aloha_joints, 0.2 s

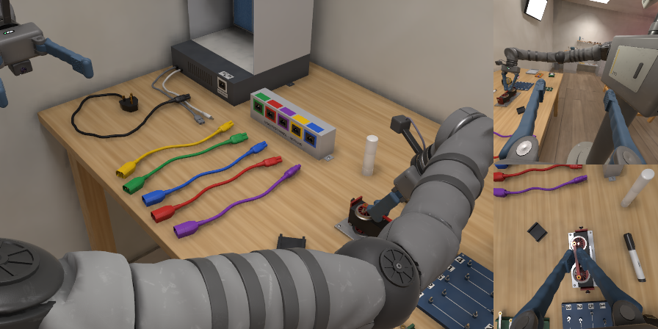R joints 66 35 -54 46 -121 101 -106, 695 -309 88, 10 49 -87, 98 -21 0, 4. L joints 26 36 -2 113 -84 109 -84, 379 147 352, -29 -96 -7, -96 29 -2, 124. Camera -52 -549 756, 65 47 -60, 58 -81 -1
[0.454, 0.623, -0.038, 1.976, -1.460, 1.910, -1.470, 1.00, 1.161, 0.611, -0.934, 0.807, -2.116, 1.758, -1.842, 0.04]

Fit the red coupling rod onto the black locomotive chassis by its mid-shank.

[0.454, 0.623, -0.038, 1.976, -1.460, 1.910, -1.470, 1.00, 1.122, 0.613, -0.879, 0.848, -2.159, 1.748, -1.787, 0.00]
